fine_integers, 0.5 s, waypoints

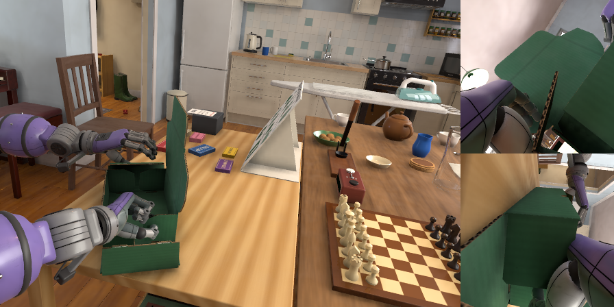R 557 -107 822, 88 13 -46, -7 99 15, 0, tips 17 38 107, 19 52 108, 7 46 62, -11 43 56. L 551 138 862, 83 -13 -54, -43 47 -77, 52, tips 19 -13 124, 21 -80 126, 4 -80 125, -12 -80 122. Base. Camera 472 -699 1230, 33 87 -36, 94 -32 11
55664,-10720,82177,208,20508,1950,0,1709,3794,10699,1912,5183,10816,657,4550,6207,-1075,4264,5573,55071,13797,86164,-10815,19646,-7509,5200,1938,-1320,12441,2114,-8001,12553,391,-8040,12516,-1228,-8043,12158,0,0,0

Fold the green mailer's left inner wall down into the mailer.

55488,-10434,81530,62,20200,1958,0,2013,5882,9305,2325,3486,9429,657,4521,6340,-1077,4267,5566,55595,10015,86066,-4955,21616,-6177,5213,1630,-1322,12442,2093,-7985,12556,395,-7935,12524,-1203,-8111,12139,2,25,-1
